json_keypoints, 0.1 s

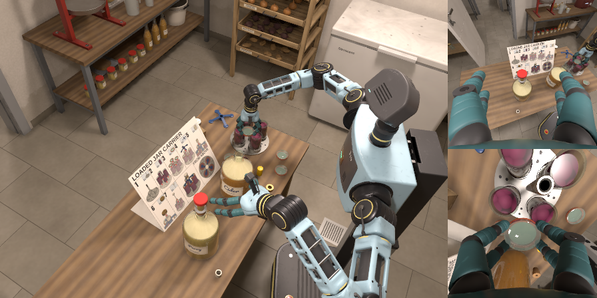R 463 -390 915, 0 1 -100, -100 -10 0, 39, tips 19 -27 130, 19 28 130, -19 29 130, -19 -29 130. L 471 240 1306, 63 -53 -57, -64 -77 0, 112, tips 19 66 131, 19 -66 131, -19 -66 131, -19 66 131. Base. Camera 444 841 2198, 7 -65 -76, -99 -15 4
{"right": {"points": [463.5, -391.7, 1035.3, 492.2, -387.5, 915.2, 433.7, -393.2, 915.4], "thumb": [19.5, -26.9, 129.6], "index": [18.6, 28.1, 130.4], "middle": [-18.6, 29.3, 130.5], "ring": [-18.6, -28.7, 130.4]}, "left": {"points": [395.5, 303.6, 1374.4, 428.7, 190.0, 1305.5, 513.4, 290.9, 1306.0], "thumb": [18.6, 66.1, 131.0], "index": [18.6, -66.1, 131.0], "middle": [-18.6, -66.1, 131.0], "ring": [-18.6, 66.1, 131.0]}, "base": [0.0, 0.0, 0.000]}

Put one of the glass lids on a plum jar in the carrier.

{"right": {"points": [493.7, -422.6, 1028.6, 515.1, -426.0, 908.5, 471.4, -419.2, 908.7], "thumb": [18.6, -3.6, 120.9], "index": [19.6, -9.9, 112.4], "middle": [-17.6, -11.7, 111.5], "ring": [-17.6, 11.2, 111.4]}, "left": {"points": [395.4, 303.8, 1374.4, 428.4, 190.2, 1305.5, 513.2, 291.0, 1305.8]}, "base": [0.2, 0.1, 0.000]}
